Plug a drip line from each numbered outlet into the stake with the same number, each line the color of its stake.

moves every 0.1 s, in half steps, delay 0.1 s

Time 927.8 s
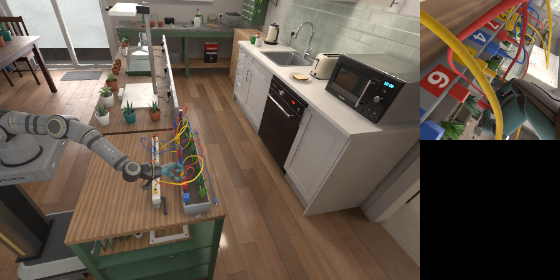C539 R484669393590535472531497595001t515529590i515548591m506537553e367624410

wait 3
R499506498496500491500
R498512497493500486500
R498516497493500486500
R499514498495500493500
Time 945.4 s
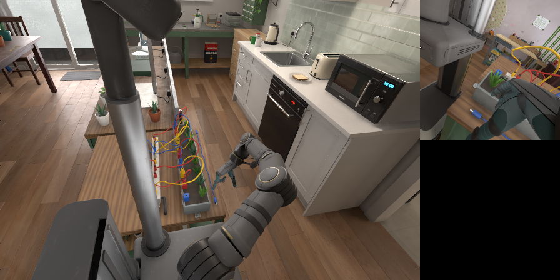C539 R524678389506595471402500479055t513493604i513586605m506536563e549609337

R496560498
R493558497
R493556497
R495550496
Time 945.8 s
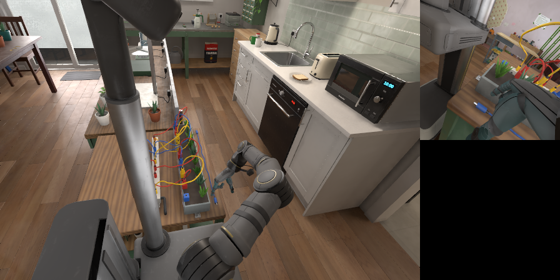C539 R523689389506595471402500479055t513493604i513586605m506536563e549615339

R496544498
R499536498
R499528498
R501516497
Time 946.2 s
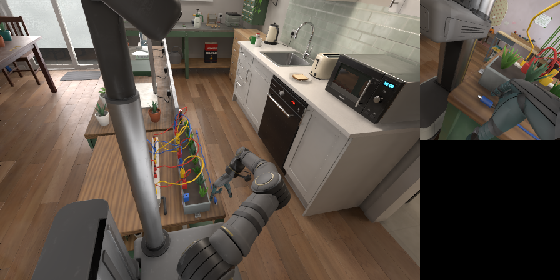C539 R522697389506595471402500479055t513493604i513586605m506536563e549619340

hold
R507500500
R514498503
R518498502
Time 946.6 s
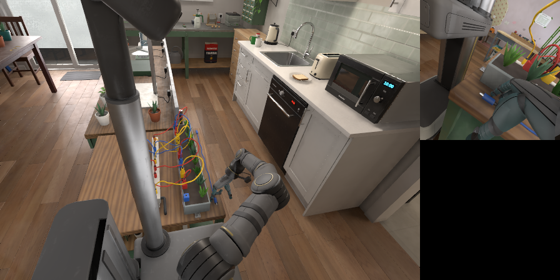C539 R523698389506596471402500479055t513493604i513586605m506536563e549620341

R521498503
R521498503
R518498502
R510488500
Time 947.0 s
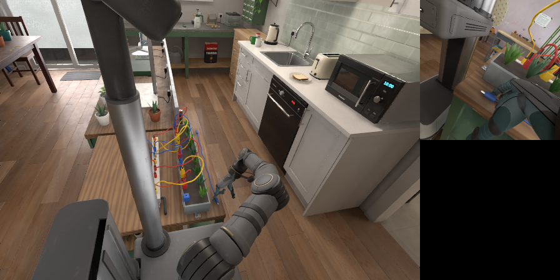C539 R526698390506596471402500479055t513493604i513586605m506536563e549621341

R501478497
R496478498
hold
hold
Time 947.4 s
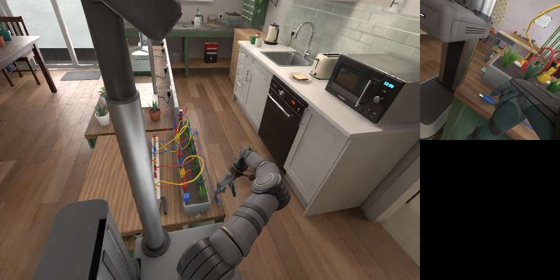C539 R527696390506595471402500479055t513493604i513586605m506536563e549620340

hold
R499494498t500504500i500496500
R500490500t500507497i500491494
R497484502498502501500t500510492i500487488
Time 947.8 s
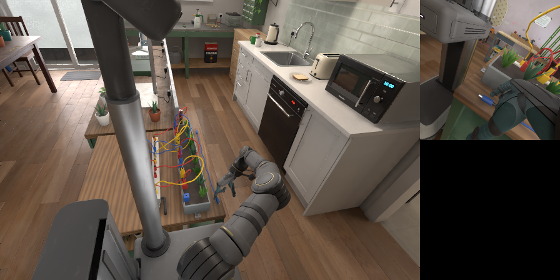C539 R526695390506595471402500479051t513496605i513582605m506536563e549620340

R495482503497502499500t500512487i500489487
R492482506494502499500t500510489i501490492
R490482507494504499500t500511493i501490497
R488486508494504499500t500510497i501490499
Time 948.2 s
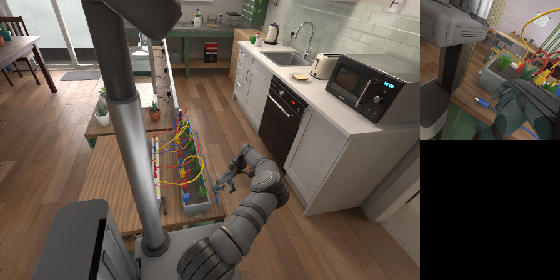C539 R525692391506595469402500480029t514510592i513567592m506536563e548619341

R487486509494504499500t500506499i500495500
R486490512494504499500i500495500
R485492513494506499500
R485496513494506499500
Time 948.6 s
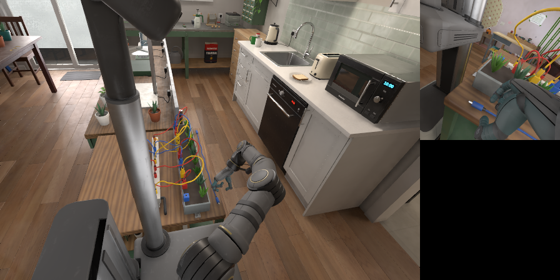C539 R523690393506594465401500483017t513517591i514558592m506536563e546619343

R483498511494506499500t500503500
R483502511494504499500t501504500
R486504512494504499500
R488508508496504501500t500501499i500497499m500500499
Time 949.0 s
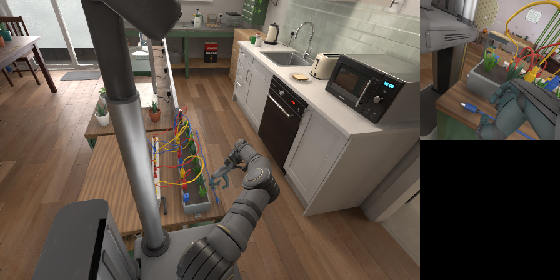C539 R520690395505592462401500486014t514520591i514557592m506536563e543621345

R492512506496504501500t500501500i500500499m499500500
R497512502t500501500i500501500
R498510501
hold
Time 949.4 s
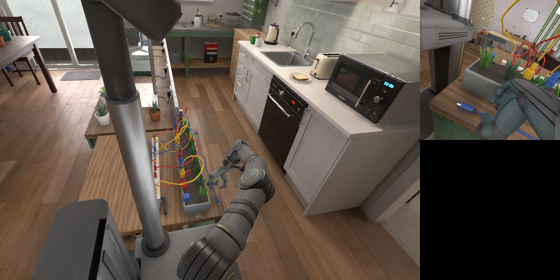C539 R518692396505591459401500488012t514522591i514557591m505536562e541624348

hold
hold
R502502489500498500500
R503506479500496500500
R503512469500490500500e519496485
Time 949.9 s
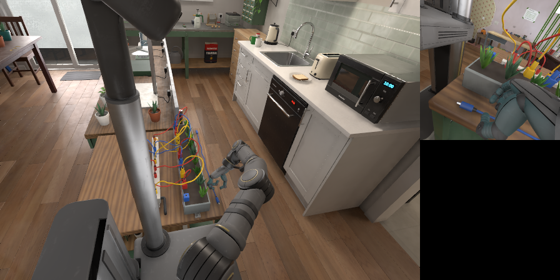C539 R518693396505591459401500488012t514522591i514557592m505536562e541624348

R504520466500486500500
R503528469500488500500
R502534474500492500500
R500532483
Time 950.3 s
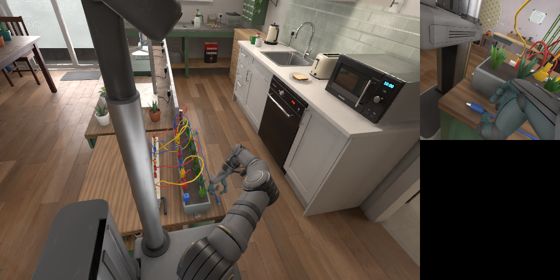C539 R519696391507591460402500481012t514522591i514557592m505536562e544624345

R499526491
hold
R498506497
hold
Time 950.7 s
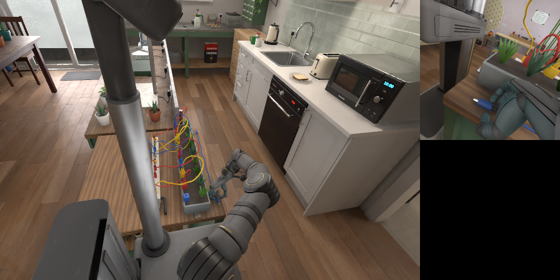C539 R519701389508591460402499480012t514522591i514556592m505536562e544626345

hold
hold
Rt500505500i500495500
hold
Ri501495500
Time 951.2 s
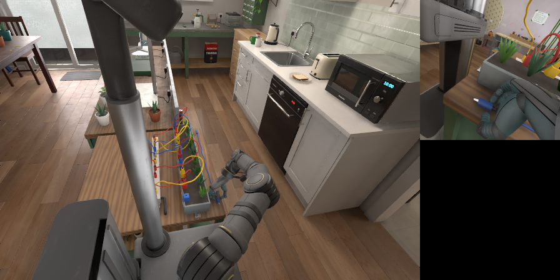C539 R519701389508591460402499480008t514524591i515554592m505536562e544626345

Ri501495500
Ri501495500
Rt500502500i500497500
Rt501502498i501496497m500500499
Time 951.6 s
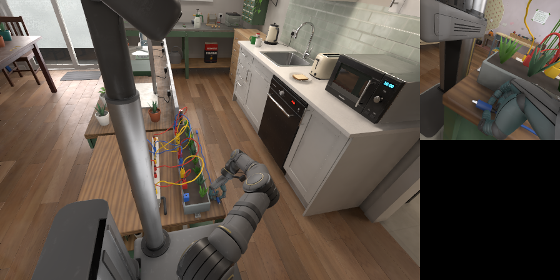C539 R519701389508591460402500480004t514527591i516549592m505536562e544626345

R502500499t501508495i501491494m501500497
Rt502513492i503487491
Ri502489494m500500497
R502482499t502513494i503488494m500500497
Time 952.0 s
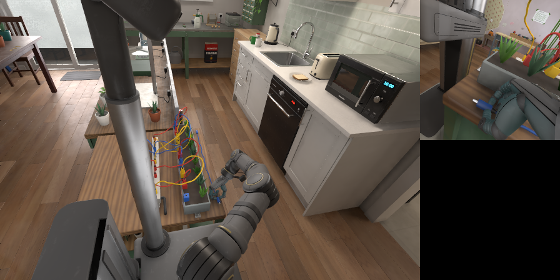C539 R519701389508591460402500480001t515528589i516548590m506536560e544626345

R500454500
R502418499m500500497
R502388499502502499500i503488493
R502370499505502494500
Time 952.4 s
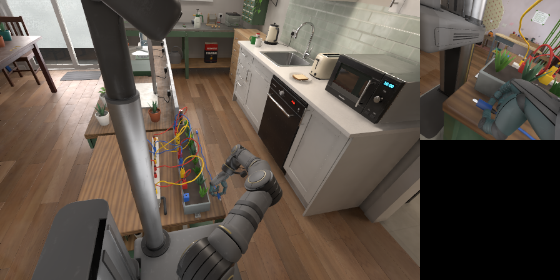C539 R519692389508591460402500480001t515528590i515547591m505536556e545622344

R500362500508504487500t502513493m500500498
R500362500514506474500
R499366503520508458500
R499372503522510444500m500501499
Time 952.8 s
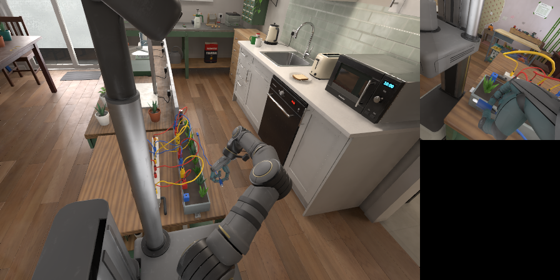C539 R520669390517592466402512483001t515528590i515547591m505536554e545605339

R498380504521514435500e442400462
R496382505518518434500
R496380505515518434500
R492374503517514435500
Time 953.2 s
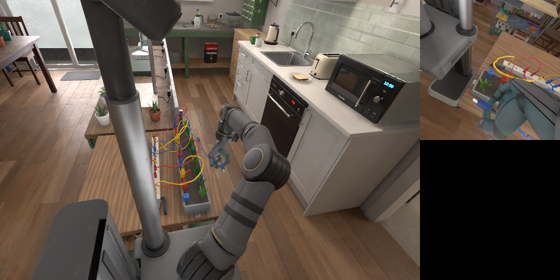C539 R520647391549583474413549495002t515528590i515547591m505537553e536587331

R491368497520506438500
R488364493527500440500
R489362491532496444500
R488360489537496448500
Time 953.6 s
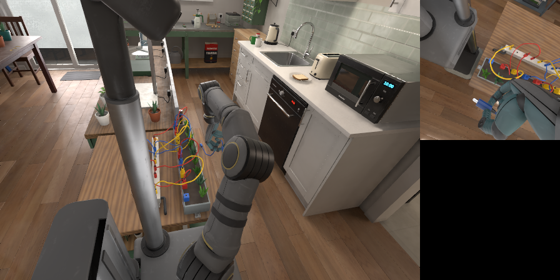C539 R519623391576562482438578507002t515528590i515547591m505537553e522576326

R488360489542496452500
R495362489547498456500
R506362491552500462500
R524366493556504472500
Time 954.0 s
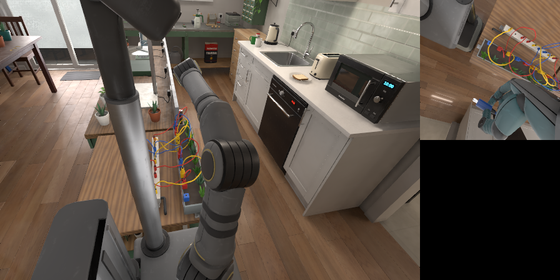C539 R518598390591541497462588529002t515528590i515547591m505537553e512569315

R545372496559506479500
R571386498559508487500
R595404501559508491500
R616426503557508495500
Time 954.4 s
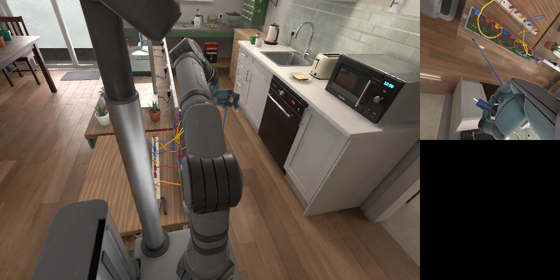C539 R526576390596529506473576560002t515528590i515547591m505537553e503565302

R632446505555508496500
R642468502553508496500
R648484501550508492500
R649496491548510489500
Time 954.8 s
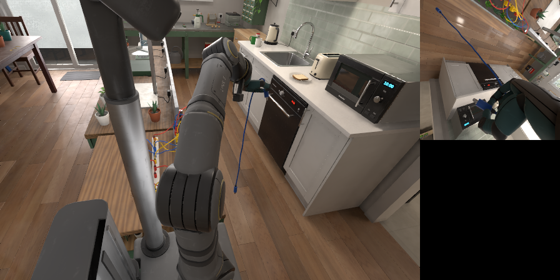C539 R549566391597524510479552583002t515528590i515547591m505537553e496565295

R646502480544512487500
R641506462541514486500
R637506445537518487500
R629506429532520490500
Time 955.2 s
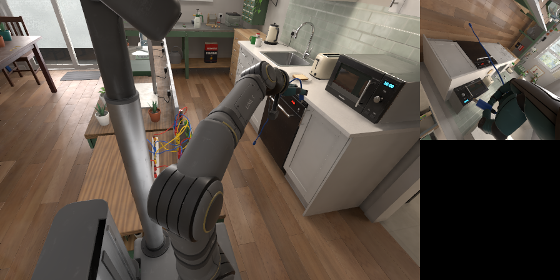C539 R574566387599514507489529595002t515528590i515547591m505537553e495565293

R620504416527520496500
R608502407518518505500
R601498400510520510500
R593496395506524515500
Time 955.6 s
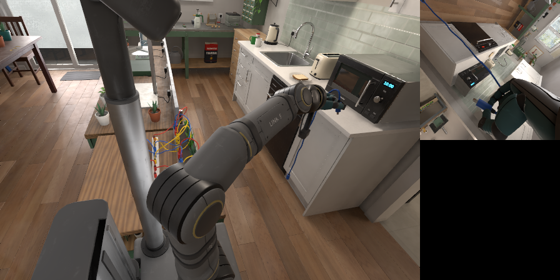C539 R595566372599512497501515599002t515528590i515547591m505537553e495565293

R587496390505530518500
R580498387505534518500
R574498384504534517500
R566498387502528513500t501513493m500501499
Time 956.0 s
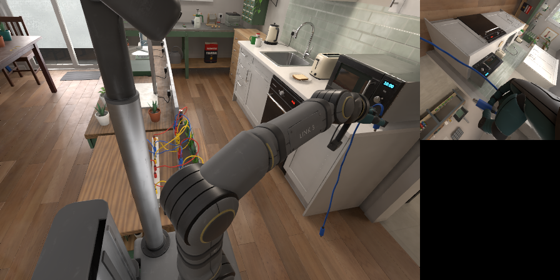C539 R610566353595523480517513598002t515528590i515547591m505537553e499565292

R557498396500518510500
R545498414499510506500
R533498434
R520498458498502501500
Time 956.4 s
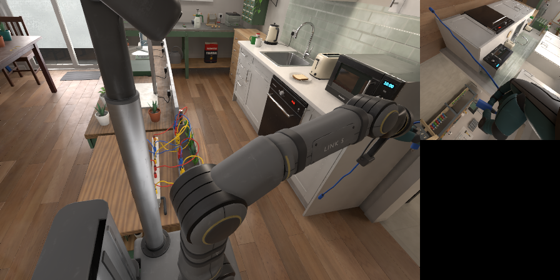C539 R619566335591528470527514595002t515528590i515547591m505538552e502565292

R510500479
hold
hold
hold
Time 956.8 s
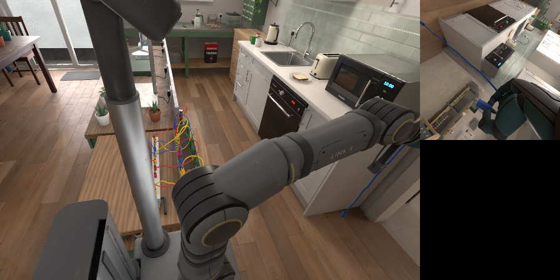C539 R621566331591528470527515595002t515528590i515547591m505538552e502565291

hold
hold
hold
hold
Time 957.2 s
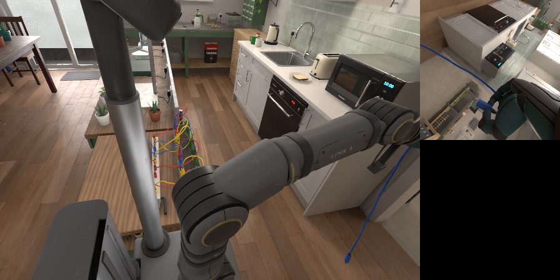C539 R621566331591528469527515595002t515528590i515547591m505538552e502565291

hold
B497500500
B491500500
B484500500
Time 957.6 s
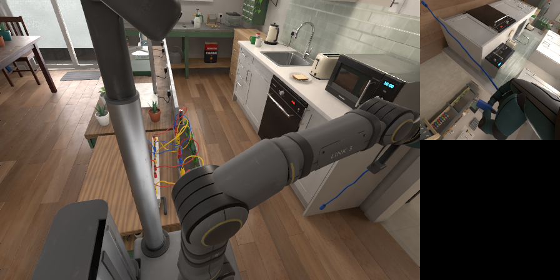C539 R621566331591528469527515595002t515528590i515547591m505538552e502565291

B477500500
B470501500
B464501500
B459501500
